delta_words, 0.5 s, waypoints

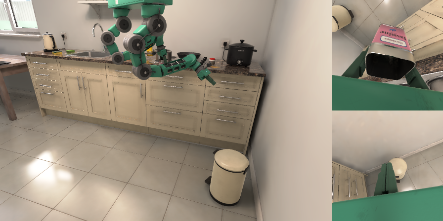R 354 373 1264, 71 59 -38, -48 0 -88, 0. L -7 325 1704, 24 97 10, -37 0 93, 73. Base. Camera 1271, 1 41 91, 100 -2 0

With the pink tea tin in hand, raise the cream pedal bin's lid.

R down 126 L down 125 close 11 B500500500
